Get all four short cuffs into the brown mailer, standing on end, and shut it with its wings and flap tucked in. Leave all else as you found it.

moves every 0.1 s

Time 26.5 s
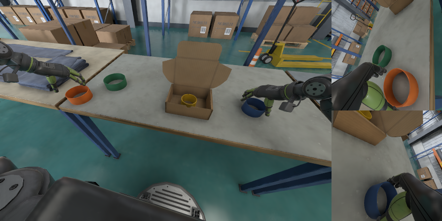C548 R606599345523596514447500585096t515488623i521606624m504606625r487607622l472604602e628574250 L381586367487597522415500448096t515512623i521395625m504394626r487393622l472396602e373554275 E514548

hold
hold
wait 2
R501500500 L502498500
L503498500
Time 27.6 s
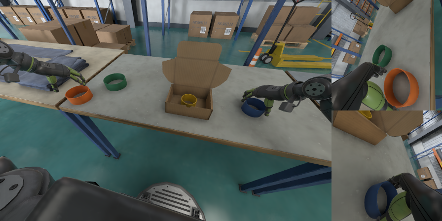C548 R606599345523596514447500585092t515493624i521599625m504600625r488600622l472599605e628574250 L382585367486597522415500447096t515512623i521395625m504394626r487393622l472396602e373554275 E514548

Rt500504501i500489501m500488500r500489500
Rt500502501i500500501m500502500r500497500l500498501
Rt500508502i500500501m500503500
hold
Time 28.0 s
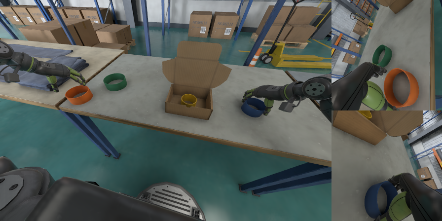C548 R606599345523596514447500585088t515496625i521599626m504598625r488594622l472595606e628574250 L382585367486597522415500447096t515512623i521395625m504394626r487393622l472396602e373554275 E514548

R501499499t500507501i500497500m500499500
R501498499t500504501i499495501m500499500
R500490500
R498478500
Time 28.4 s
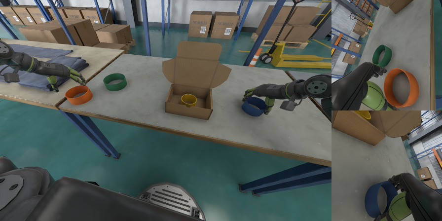C548 R606597345523596514447500585088t515496625i521599625m504598625r488594622l472595607e627574250 L382585367486597522415500447096t515512623i521395625m504394626r487393622l472396602e373554275 E514548

R491466500500499501500
R480458500500496500500
R470459497500494500500 L500499499
R462466490500493500500
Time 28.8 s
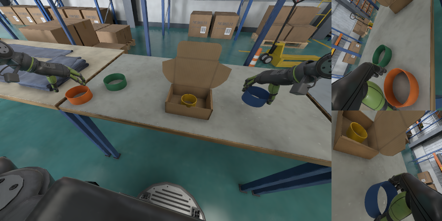C548 R596581345521597515442500582088t515495625i521599626m504598625r488594622l472595607e626569257 L382586367486597522415500448096t515512623i521395625m504394626r487393622l472396602e373554275 E514548

R457478484500493500500
R453489482500493500500
R450497487499494500500
R448500497499493500500
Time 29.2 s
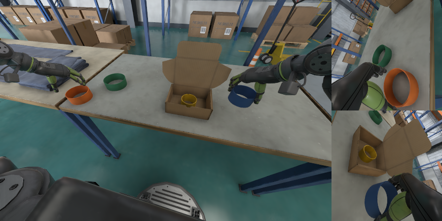C548 R575576339520596517435501576088t515495625i521599626m504598625r488594622l472595607e623567262 L382586367486597522415500447096t515512623i521395625m504394626r487393622l472396602e373554275 E514548

R448500506500493501500
R448500510500493501500
R449499512500493501500
R449499513500493500500e472495532
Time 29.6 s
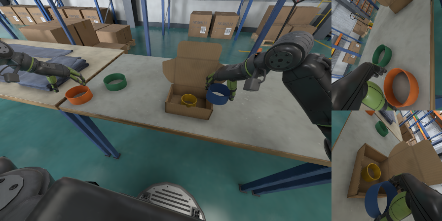C548 R553577344518597518427500568088t515495625i521599626m504598625r488594622l472595607e613568276 L382586367486597522415500447096t515512623i521395625m504394626r487393622l472396602e373554274 E514548

R449499514500494500500e471494530
R450500515501494501500
R456499514501493501500
R467499511500493500500
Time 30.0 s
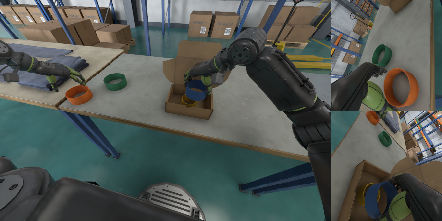C548 R532577350516597520420500561088t515495625i521599626m504598625r488594622l472595607e600565288 L382586367486597522415500447096t515512623i521395625m504394626r487393622l472396602e373554274 E514548

R481499506500495500500
R493499502
R499499499501499501500
R501499499
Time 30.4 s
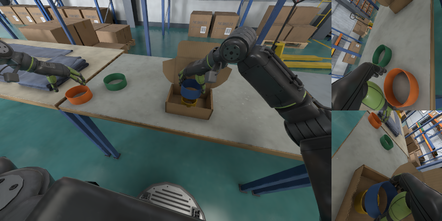C548 R529577352515597521418500558088t515495625i521599626m504598625r488594622l472595607e596565291 L382585367486597522415500447096t515512623i521395625m504394626r487393622l472396602e373554274 E514548

hold
R501505500
R501517502
R502528503
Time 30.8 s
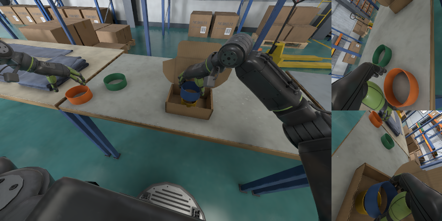C548 R529582353515597521418500558088t515495625i521599626m504598625r488594622l472595607e597567290 L382585367486597522415500447096t515512623i521395625m504394626r487393622l472396602e373554274 E514548

R502533502
R501532500
R500526499
R500519499
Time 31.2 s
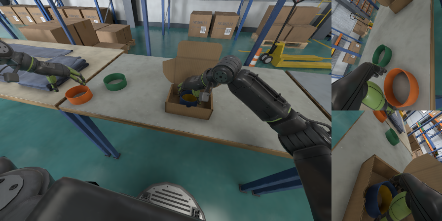C548 R529595353515597521418500558088t515495625i521599626m504598625r488594622l472595607e598575288 L382585367486597522415500448096t515512623i521395625m504394626r487393622l472396602e373554274 E514548

R500514498
R501509499
R501503499
hold
hold
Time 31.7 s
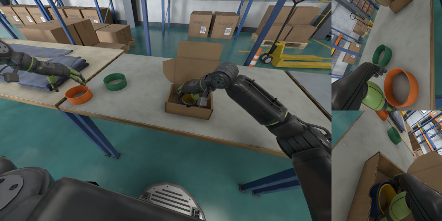C548 R529598353515597521418500558088t515495625i521599625m504598625r488594622l472595607e598577287 L382585367486597522415500447096t515512623i521395625m504394626r487393622l472396602e373554274 E514548

hold
Lt500501500i500497499
Lt501507497i500491496m500496497r500498499
Lt499514492i500485492m500487492r500492495l500495497
Lt500519487i500481487m500484489r500485491l499488492
Lt502517487i500482486m500485489r500484489l498484487
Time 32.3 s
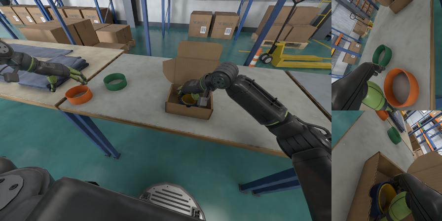C548 R529598353515597521418500558088t515495625i521599626m504598625r488594622l472595607e598577287 L382585367486597522415500447096t514526616i521382618m504382618r487385617l472390599e373554274 E514548

Lt501511491i500489490r500485488l498485486
Lt498505495i500494493m500492493
Li500498497r500494495l499495494
Lt499501499
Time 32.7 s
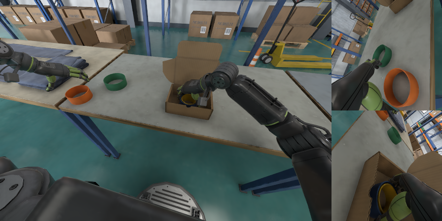C548 R529598353515597521418500558088t515495625i521599626m504598625r488594622l472595607e598577287 L382585367486597522415500447096t514536607i521371607m504371609r487371606l470377585e373554274 E514548

Rt501502500i500498500 L504500498t501493507i500511510m500511510r500512510l502510510
Rt501500500i500499500 L509503497t502488510m500511510l503510511
R501498499t500498500i500502500m500502500r500502500l500501500 L511508496i500512509m500512509r500511508l502509509
R501497499t500496499i500504500m500505500r500505500l500504498 L510514495t500492505
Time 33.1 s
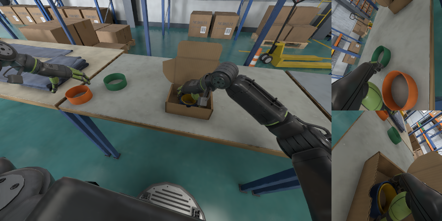C548 R529598353515597521418500558090t515494624i521600625m504598625r488594622l472596607e598577287 L385587366486597522415500448096t515526615i521381617m504381618r487382615l472385594e373554273 E514548

R501490499t500494499m500508500r500512500l500508496 L507517496t500501500m500501500
R500478499t500495499i500504499l501508496 L504518498t500505496m500501500
R502465498l500507496 L502516499t500502498
R507454496500501500500 L500513499t500498500
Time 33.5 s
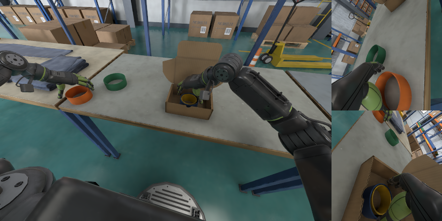C548 R529590353515597521418500558096t515488623i521605624m504606625r487606622l472604602e598573288 L387595366486597522415500447096t515528614i521384618m504384619r487383615l472386595e372553271 E514548

R517457492500504503500r500501500 L500507498t500498501
R531473486501510508500 L500502498t500498501
R543487483501514511500 Lt500498502m500499500
R547492482501515512500l500499501e537507465 L502498499t500497501i500503501m500501500
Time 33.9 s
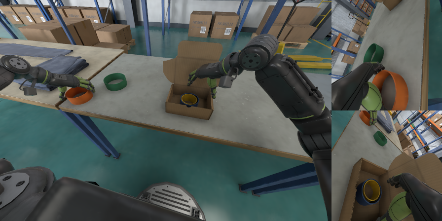C548 R541577348508597521427492568096t515488623i521606624m504606625r487607622l472605602e607570282 L387598365486597522415500448096t515524616i521384618m504384619r487383615l472386595e372553271 E514548

R545493482501515512500 Lt500501500i501500500m500500501
R545492482500515512500l500500501 Lt500499500m500499500
R545491483500515512500 Lt500495502i500501500m500501500
R545489484501515512500 Lt500499501i500499500m500501500
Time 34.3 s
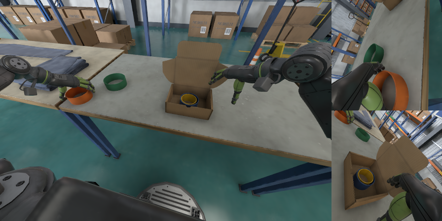C548 R560574341495597522447479582096t515488623i521606624m504606625r487607622l472603603e620573266 L386598365486597522415500448096t515522617i521385618m504384619r487383615l472386595e372553271 E514548

R545487485501515512500 Lm500500501
R545486485500515512500
R544486486500515512500 Lm500499500
R543487486501515512500
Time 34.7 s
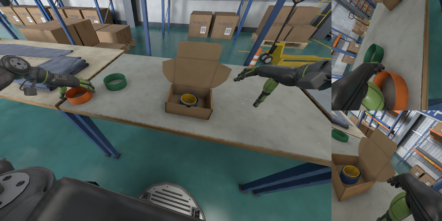C548 R578569335483595525471471591096t515488623i521606624m504606625r487607622l472603603e628572249 L386598366486597522415500448096t515522618i521384618m504383620r487383615l472386595e372553271 E514548

R538489488501515512500
R529492491501515512500
R517495494501511509500
R507498497500505504500
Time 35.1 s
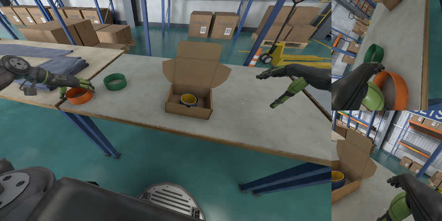C548 R590565331473591532496466594096t515488623i521606624m504606625r487607622l472603603e632570236 L386598366486597522415500448096t515522618i521384618m504383619r487383615l472386595e372553271 E514548

hold
R501500501500500500500
hold
hold
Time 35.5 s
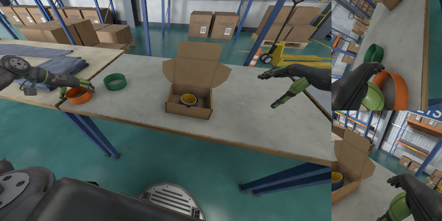C548 R590565331473591532497466594096t515488623i521606624m504606625r487607622l472603603e632570235 L386598366486597522415500448096t515522618i521384618m504383619r487383615l472386595e372553271 E514548

R500499499 Lt495497501i501503501m500505501r499505502
Lt496491503i501505502
Lt497492503i501505502m500505501r499505502
Lt499496502i500505502m500505501r500505502
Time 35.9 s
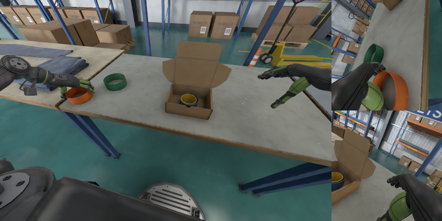C548 R590565331473591532497466594096t515488623i521606624m504606625r487607622l472603603e632570235 L386598366486597522415500448096t511515620i522389620m504389620r486388617l472386595e372553271 E514548

Lt500499501i500505502m500505501r500505502
Li500505502m500505501r500505502
Lt500499501i500505502m500505501r500505501
Lt500498501i499505502m500505501r500505501
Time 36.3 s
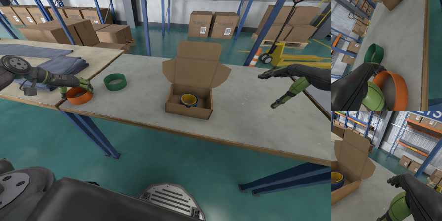C548 R590565331473591532497466594096t515488623i521606624m504606625r487607622l472603603e632570235 L386598366486597522415500448096t511515621i522395623m504393622r486394619l472386595e372553271 E514548

Lt501498501i499505501m500505500r500505501
Lt502496501i500505501m500505500r500505501
Li500506501m500504500r500505501
Lt500494502i500506501m500502501r501505501
